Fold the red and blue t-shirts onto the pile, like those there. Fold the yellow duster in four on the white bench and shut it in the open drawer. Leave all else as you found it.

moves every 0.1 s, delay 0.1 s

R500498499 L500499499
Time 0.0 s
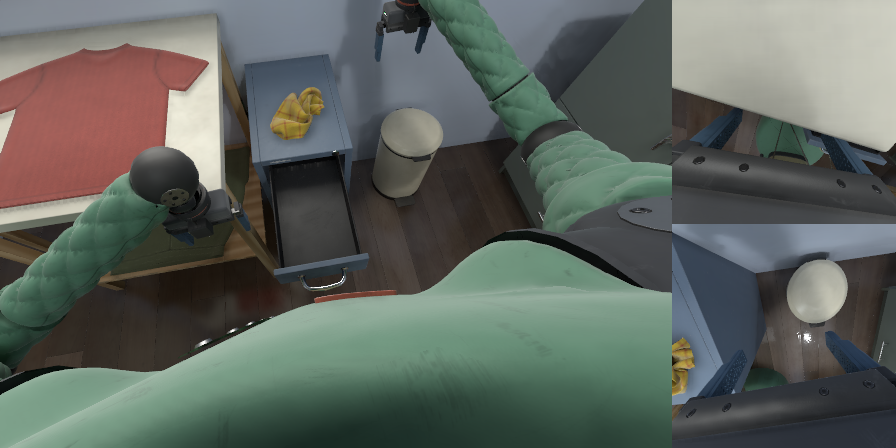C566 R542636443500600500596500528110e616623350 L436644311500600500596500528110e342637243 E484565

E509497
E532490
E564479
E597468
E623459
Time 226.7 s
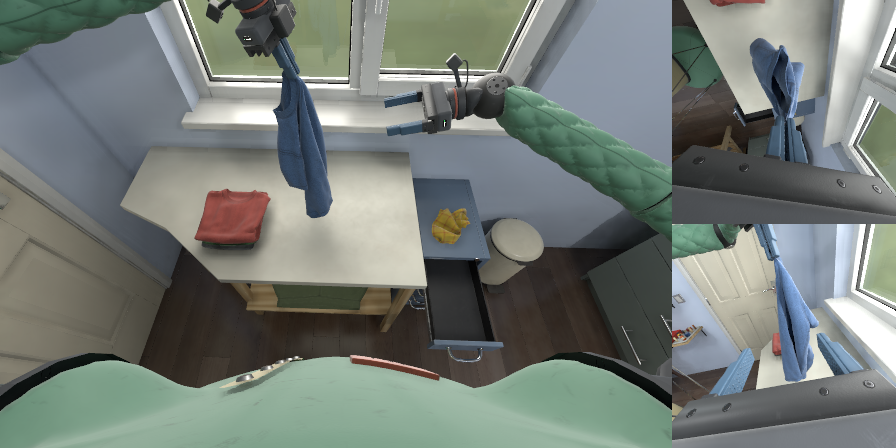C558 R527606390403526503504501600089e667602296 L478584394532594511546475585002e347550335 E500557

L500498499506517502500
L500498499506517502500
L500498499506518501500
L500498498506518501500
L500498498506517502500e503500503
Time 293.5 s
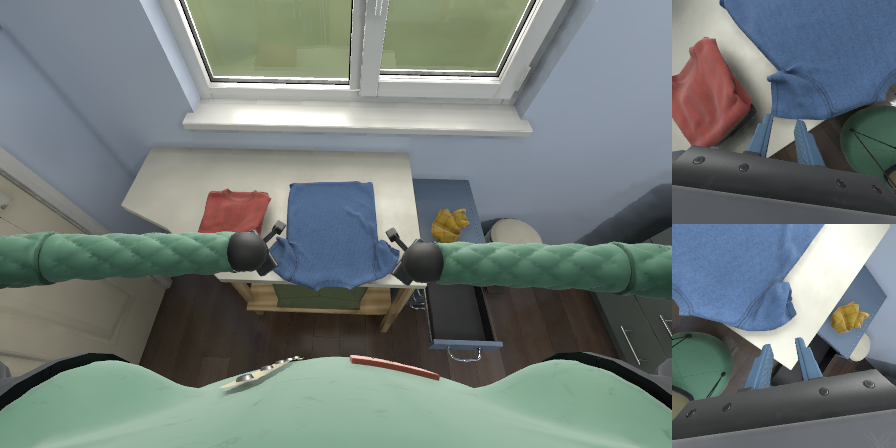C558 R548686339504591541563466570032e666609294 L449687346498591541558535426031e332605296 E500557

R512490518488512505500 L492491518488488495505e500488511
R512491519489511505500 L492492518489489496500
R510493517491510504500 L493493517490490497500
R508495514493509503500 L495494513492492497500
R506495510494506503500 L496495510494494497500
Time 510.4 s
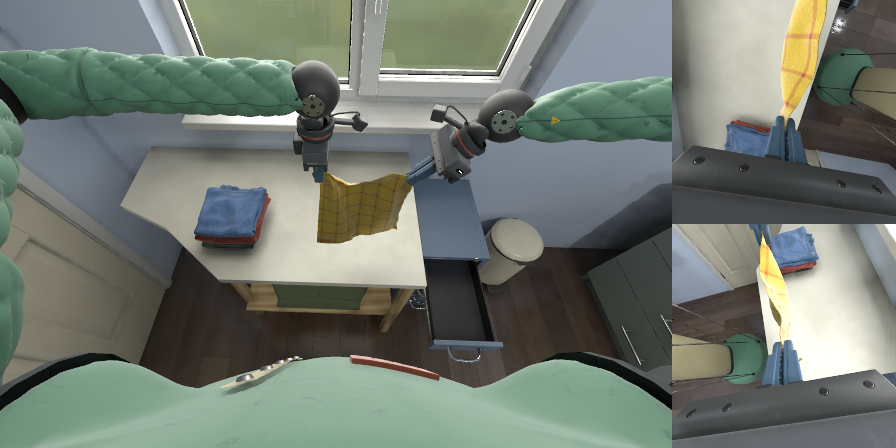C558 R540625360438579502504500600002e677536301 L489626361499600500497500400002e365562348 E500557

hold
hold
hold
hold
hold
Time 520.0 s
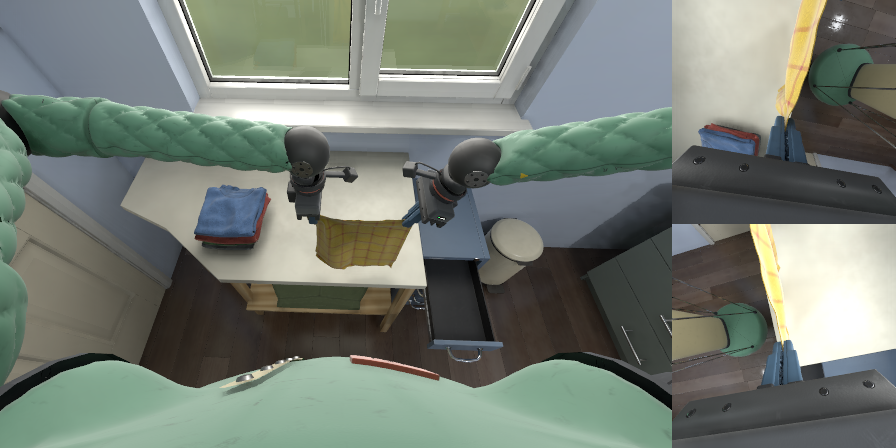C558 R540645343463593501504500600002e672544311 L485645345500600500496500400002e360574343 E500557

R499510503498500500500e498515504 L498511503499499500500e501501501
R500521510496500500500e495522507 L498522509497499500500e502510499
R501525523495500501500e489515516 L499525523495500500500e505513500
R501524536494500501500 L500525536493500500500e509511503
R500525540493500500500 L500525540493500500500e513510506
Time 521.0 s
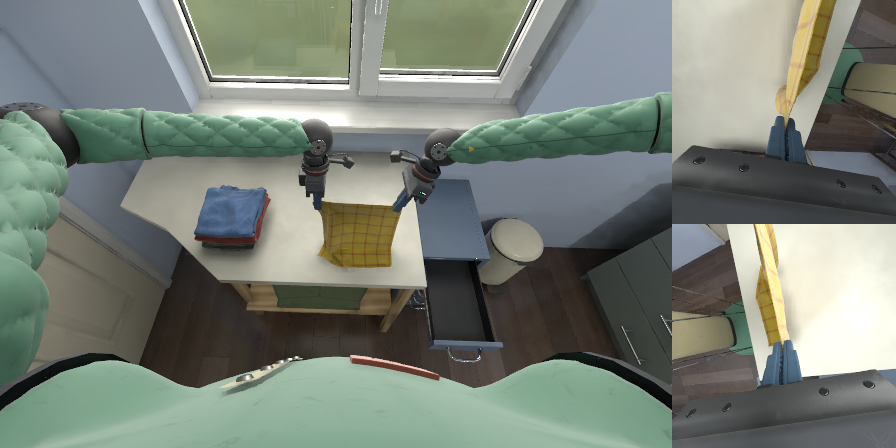C558 R541671372462590481503521598002e659557326 L486671374499598479497479402002e370584346 E500557

R500533535495500500500 L500533535495500500500
R500532535495501500500 L501532534496500500500e531517510
R500530532496501499500 L500530532496500500500e532516510
R500526528497500499500 L500526529497500500500e531515509
R500520522497500500500 L500521523497500500500
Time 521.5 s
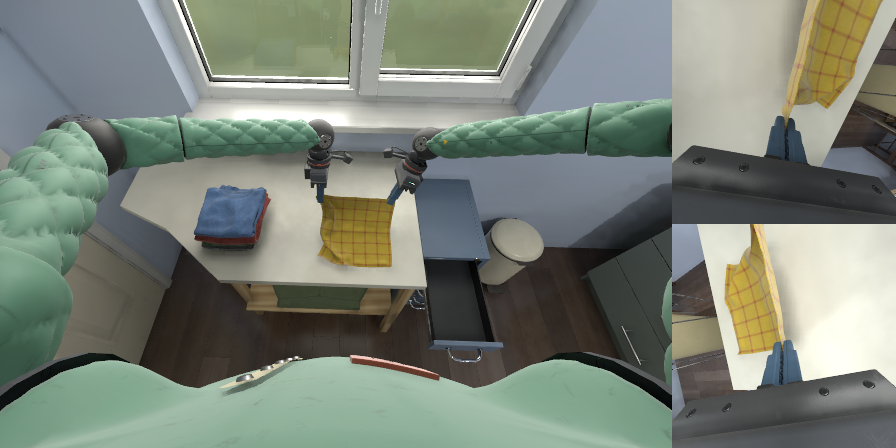C558 R542690391462588472503532595002e645570336 L486690393499595468497468405002e382593349 E500557

R500514515 L500514515498500500500
R500507507 L499506507
R500500501500500499500
R499497499 L499498499
hold
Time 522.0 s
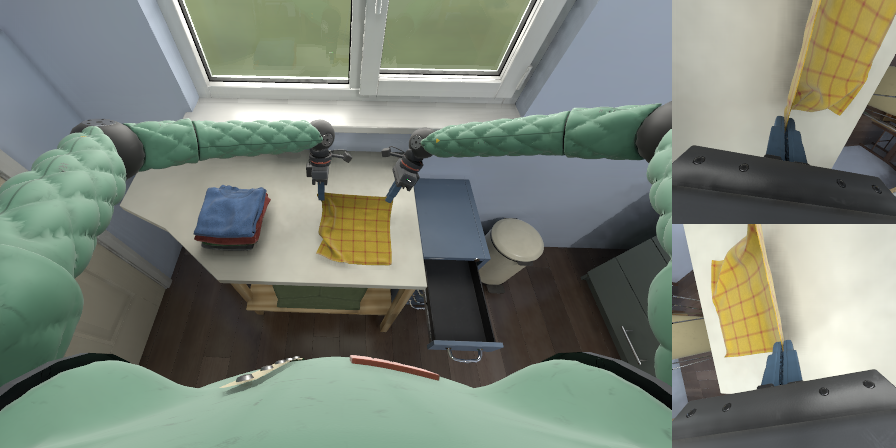C558 R542695397462587470503534594002e639576339 L487695399499594466497466406002e389596351 E500557

hold
R500499511499500499500 L499500509499502505500
R500498521498500498500 L499500518498503509500
R500498525497499498500 L500500520498504511500
R501498523498499498500 L499500518498504511500
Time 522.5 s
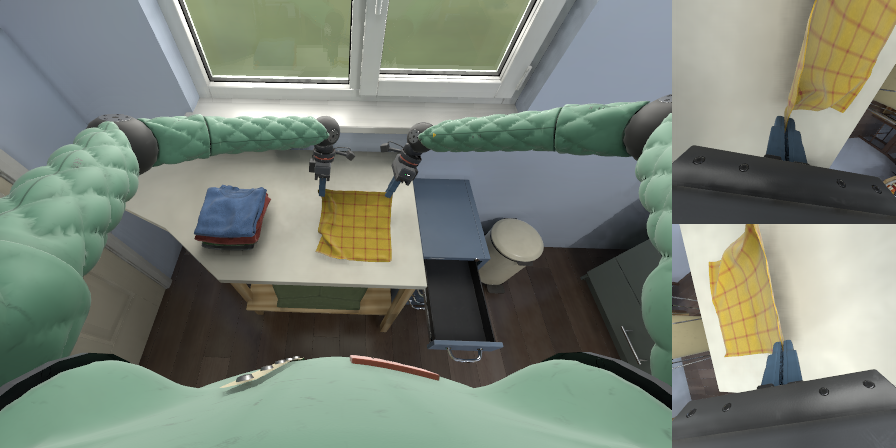C558 R542695404463587468503536593002e636577342 L487696405490593464497464407002e396596354 E500557

R499497513 L499499510499503507500
R499497502500500499500
L498497498
hold
hold
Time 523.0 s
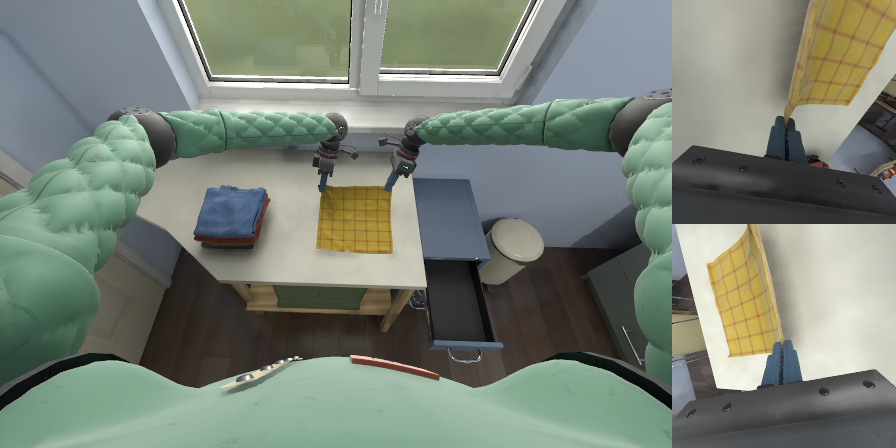C558 R542695408465587466503538593002e631578345 L486696408481591464497462407002e404594356 E500557

hold
R500500501 L500500500
R500500501
L500499499
hold
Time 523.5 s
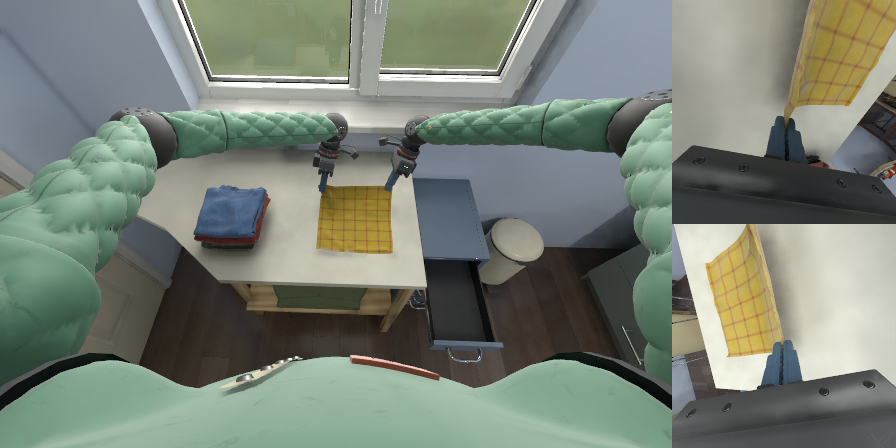C558 R543696409465587466503538593002e631578345 L486696409481591463497462407002e404595356 E500557

hold
hold
hold
Re492512502
Re495521497
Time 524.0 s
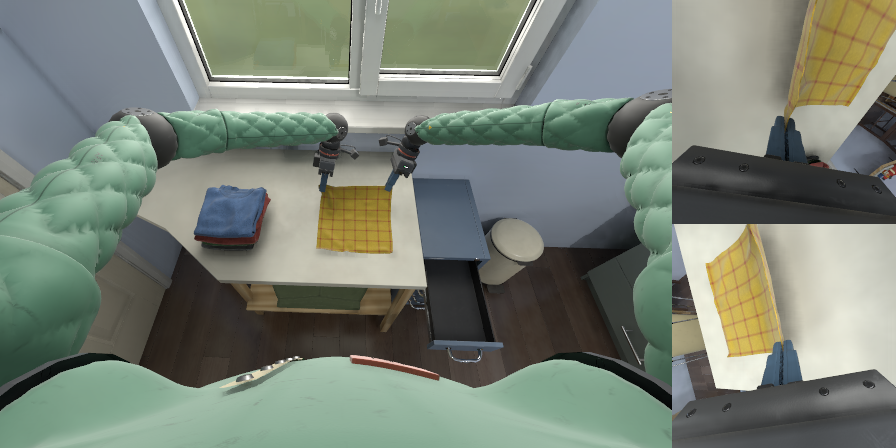C558 R543695409465587466503538593002e631579345 L487696409481591463497462407002e405595357 E500557

Re497531492
Re497535490
Re496534490
Re494533491
Re492533491
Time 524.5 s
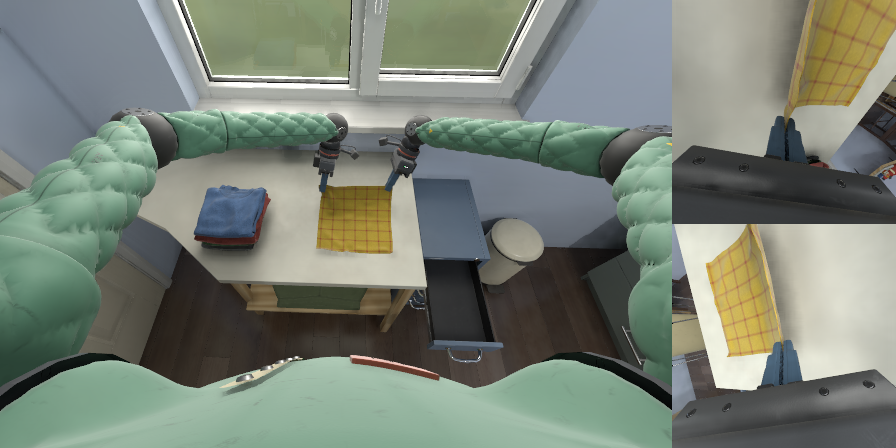C558 R543695409465587466503538593002e634590339 L487697409481591464497462407002e405595357 E500557

Re491533491
Re490532491
Re488531492
Re487531491
Re485531491
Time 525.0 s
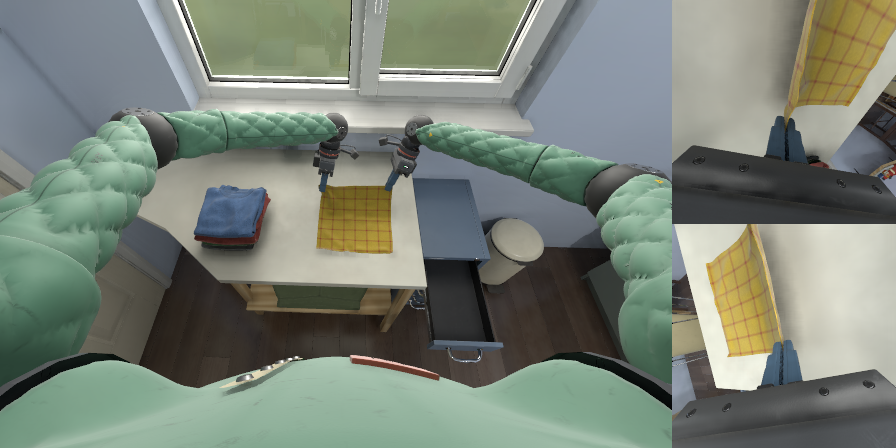C558 R543695409465587466503538593002e634605331 L487696409481591464497462407002e405595357 E500557

Re484530492
Re482530492
Re481530492
Re479529492
Re478529493
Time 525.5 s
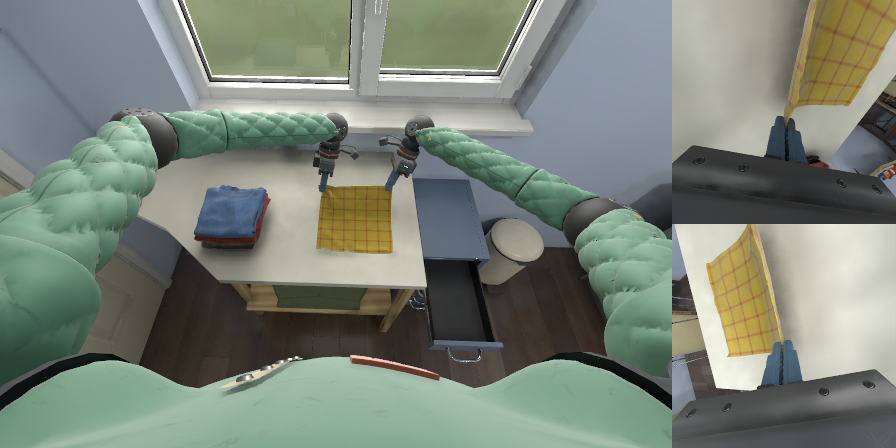C558 R543696409464587466503538593002e629624322 L487697409481591463497462407002e405595357 E500557

Re477527493
Re475527493
R499498499e473526494 L499498499
Re472525494
Re471523495
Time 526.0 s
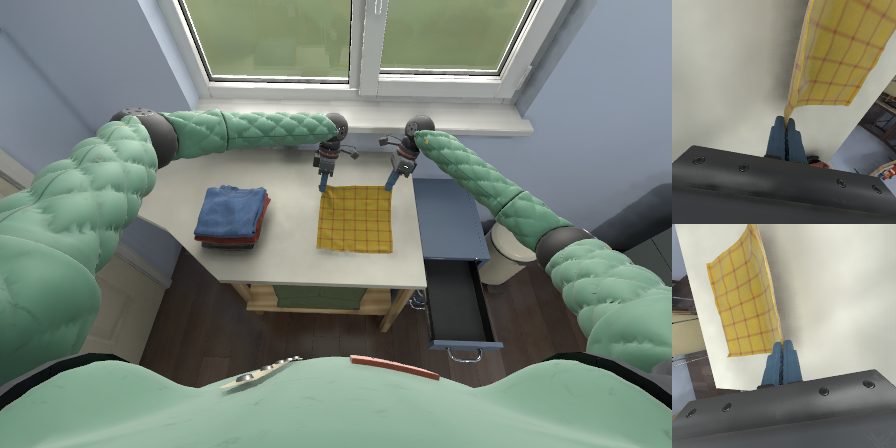C558 R543695409464587466503538593002e620639314 L487696409481591464497462407002e405595357 E500557

Re469522495
Re468521496
R498496496503500500500e480516494 L499496496503500500500
R499492491508500499500e499508490 L499492493508500499500
R500489486513500499500e512506483 L499488488513500499500
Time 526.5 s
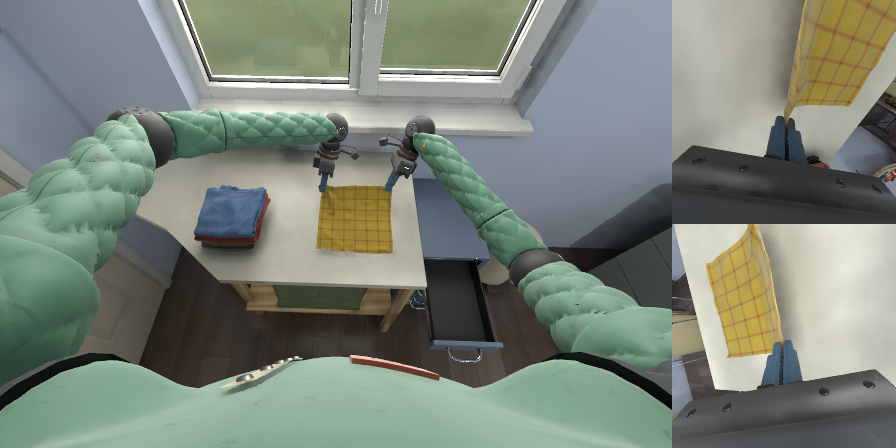C558 R543695408464588469503534594002e611648308 L487696408481592467497466406002e404594356 E500557

R499489480516500499500 L499487482516500499500
R499491475518500500500 L499491478518500499500e479491496
R498495473519500500500 L498496477518499499500e482493496
R498499472518500500500 L499499475518499499500
R498500470518500499500 L498500472518500499500
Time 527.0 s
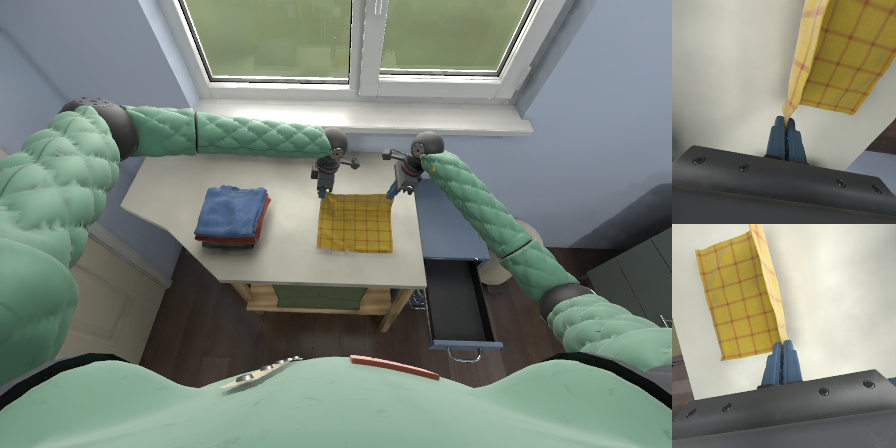C558 R543691397466594499504503600002e624653291 L487692399483598498497497400002e390588355 E500557

R498500469519500499500 L498500471518500500500
R498502468519499500500 L497503471519500500500
R498506468519500500500 L498507471519500500500
R498511470518500499500 L498510472518500499500
R498515471519500499500 L498514473519500499500
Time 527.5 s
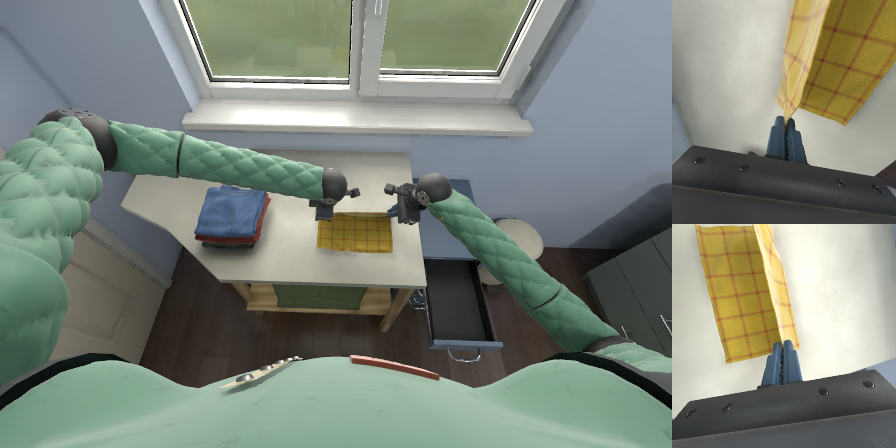C558 R542693380467589532503468595002e635655266 L486694383483593532497532405002e381590351 E500557

R498516474519500500500 L498515475519500500500e504521493
R498517475518500500500 L499516478518500500500
R499515479516500499500 L499515482516500499500
R498513484513500499500 L499513485512500499500
R497508490509500500500e475517466 L499508490509501500500
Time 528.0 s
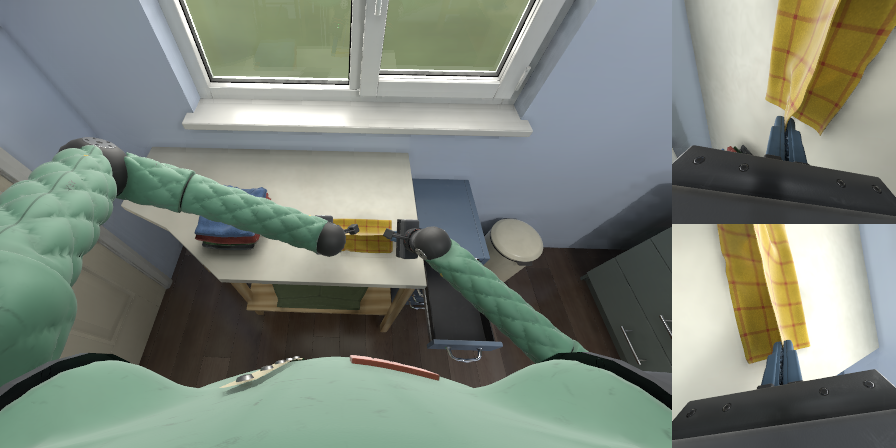C558 R541703368468575558502439579002e638658239 L486703372485578560498561421002e382602347 E500557

R499506494506500500500e453527458 L499507493506501500500
R500504495504501500500e461521470 L499503495504500500500
R500501497e483509490 L499500497
hold
hold
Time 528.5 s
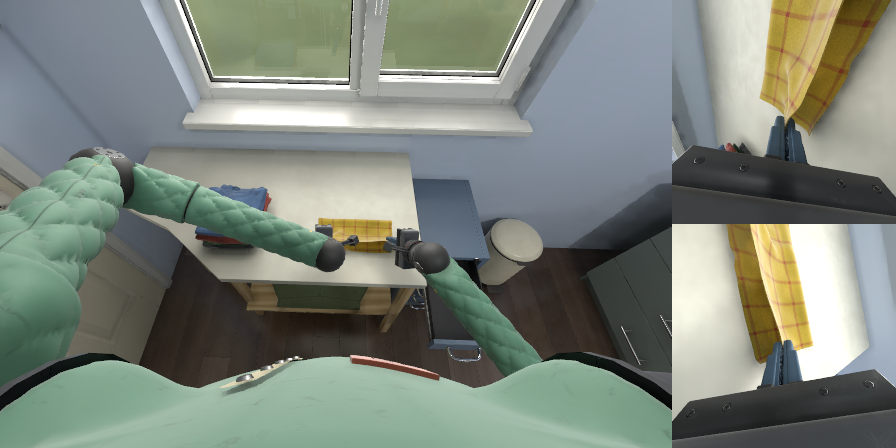C558 R542705366468570564503433574002e624666222 L486706370485573567498567426002e384607345 E500557

hold
hold
hold
hold
hold
R498502496502500500500e478509487 L500503496503500500500
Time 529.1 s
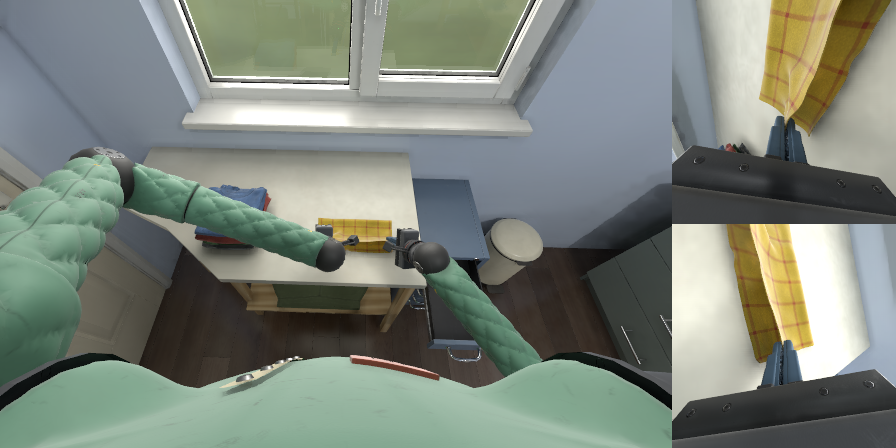C558 R542705366468570564503433574002e624666222 L486705370485573567497567426002e383607345 E500557

R498507492504500499500e457516471 L500507492506500500500
R499509490505500499500e456515468 L499508490507500500500
R499507491505500500500e465510475 L499507492507500500500
R500504494e479506488 L499504495
Re492503499
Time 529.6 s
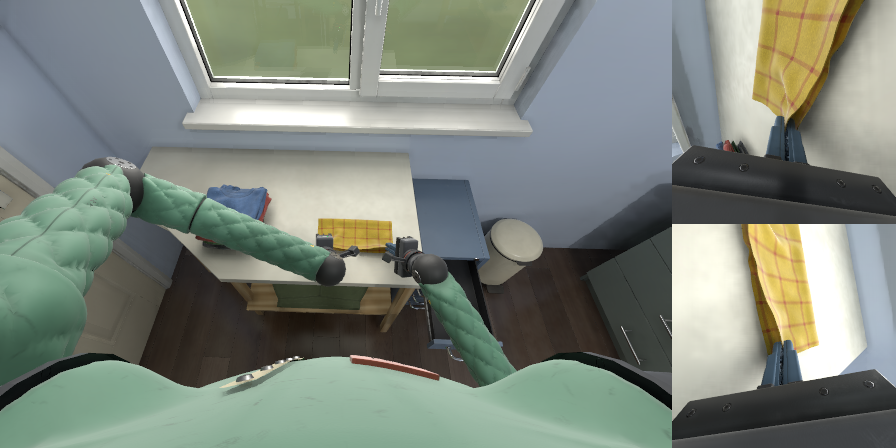C558 R542709362468566568502428570002e608671209 L486710366485566573497574433002e386612344 E500557

hold
hold
L500499499
hold
R499497498
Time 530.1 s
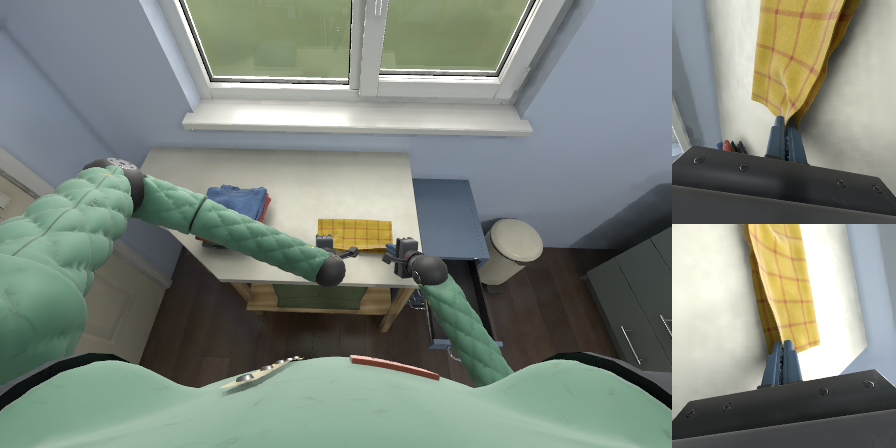C558 R542709362468565568502428570002e606672207 L486710366485566573497574433002e386612343 E500557

R499497498 L499498498
R499498498
hold
hold
R500497501500500499514 L500497501500500500515
R501494500500500499512 L500494500500500500512
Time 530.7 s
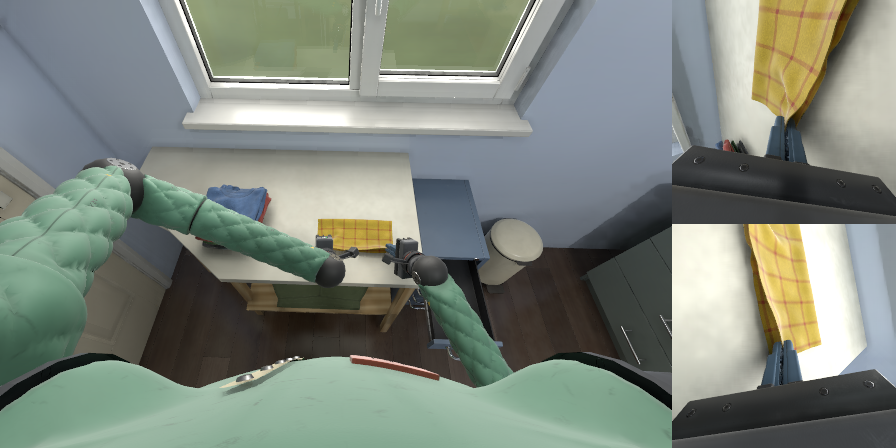C558 R541709362468565568502428570002e606672207 L486710366485566573497574433002e386612343 E500557

R505486490e508496496 L502485488e500496502
R508479480e513491487 L504478477e500496502
R506484484e509494491 L503483482e500498501
Re503499500 L501494494
hold
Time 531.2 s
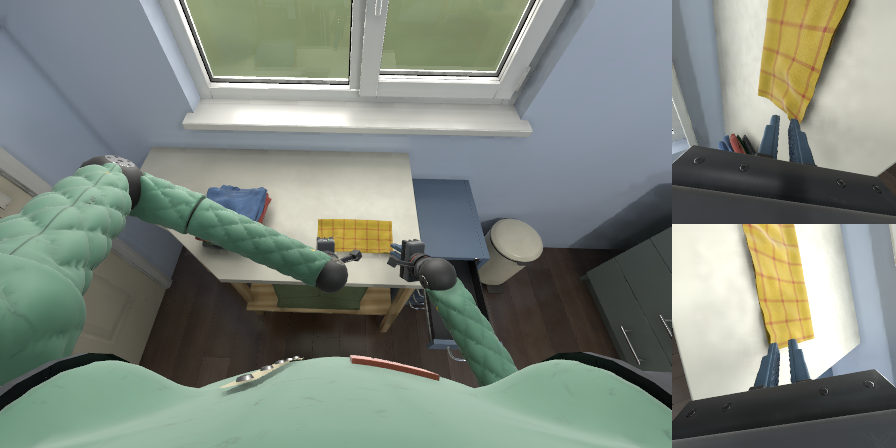C557 R544702357468566568502428570014e609669203 L487703360485566573497574433014e386611344 E500557

hold
hold
hold
L499498498
hold
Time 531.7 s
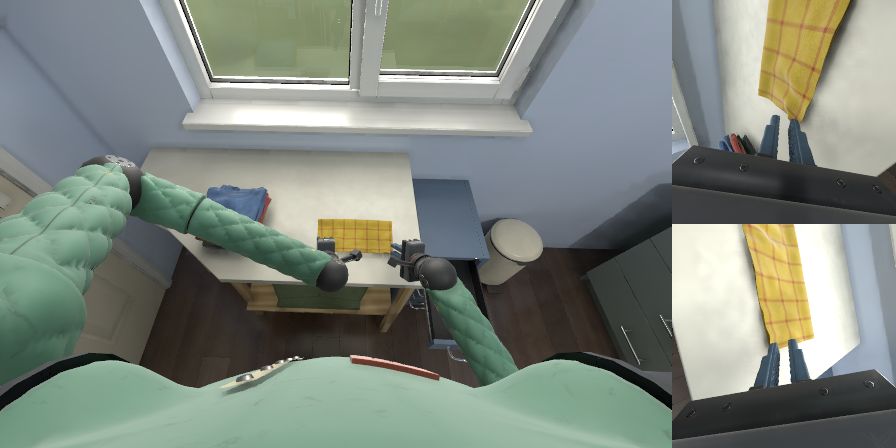C558 R544703357468566568502428570014e609669202 L487703360485566573497574433014e386611344 E500557

hold
hold
hold
hold
R500499500 L500499500
hold
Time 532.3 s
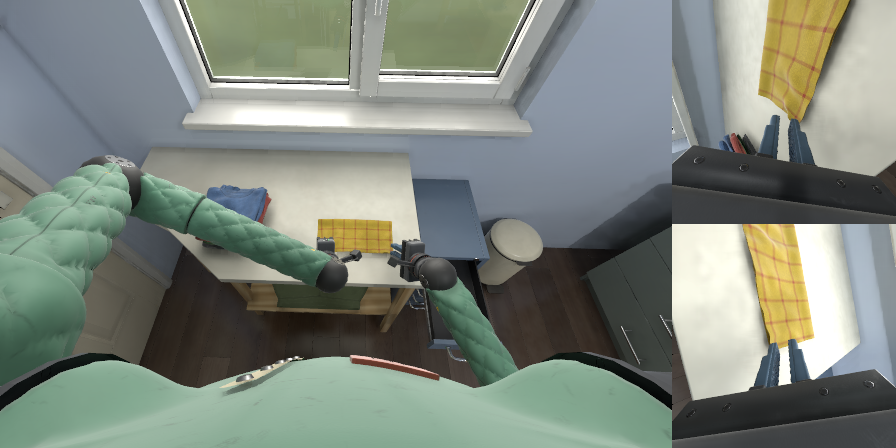C558 R544703357468566568502428570014e609669203 L487703360485566573497574433014e386611344 E500557

hold
hold
R498495500498498500500 L497496498498497496500
R497491502495496499503 L495493496496495493503
R496488505492494498500 L493490495494493491500
R495485507490492498500 L493488495492491488505
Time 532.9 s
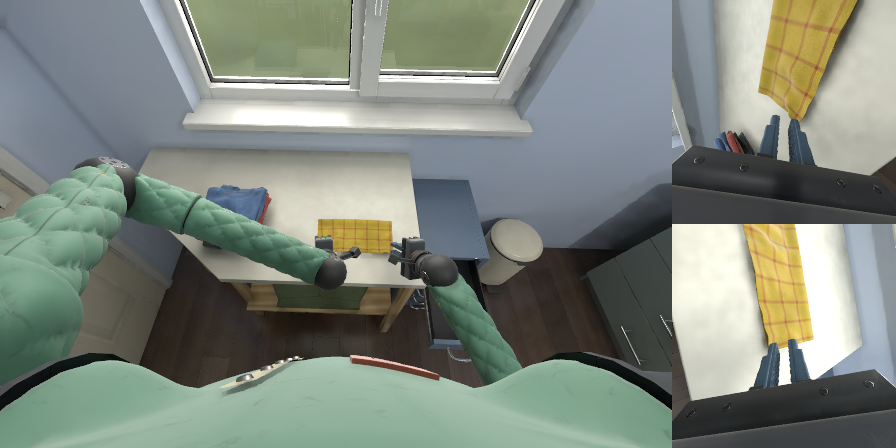C558 R544701358467568565499431572017e612669206 L486702360485569571504572431014e382611343 E500557

R495485508489491498500e524497549 L492488496491490487500e475494489
R494486508488491498504 L493489496491490487500e477493490
R494487509488491498500 L495490497491490487500
R493489510489491497500 L495492497491490487504
R492492511490490497500 L496494498491490488500
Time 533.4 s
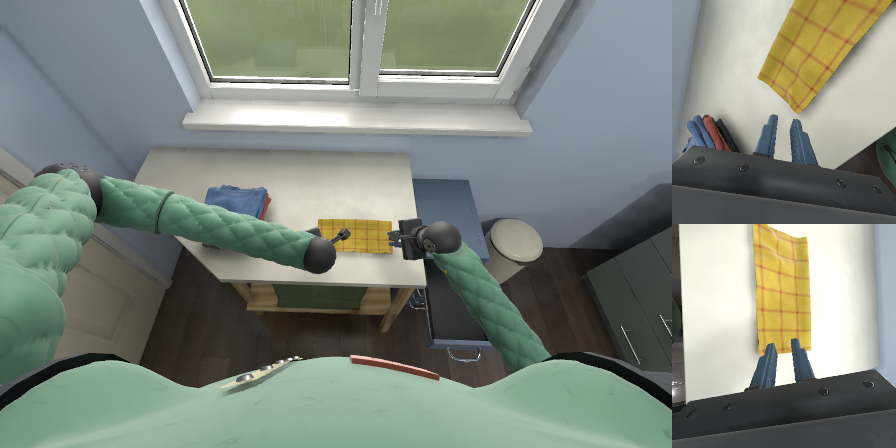C558 R540694363461582541483449584021e623667234 L483696358493584554536553423023e367609334 E500557

R491494511491489496504 L498497498492489489500
R492495512493488495500 L499498499493486491500
R492496514495486493500 L500499501493485493503
R491497516496486493500 L501499502494485493500e500506496
R490496519497486493503 L501498502494484493500
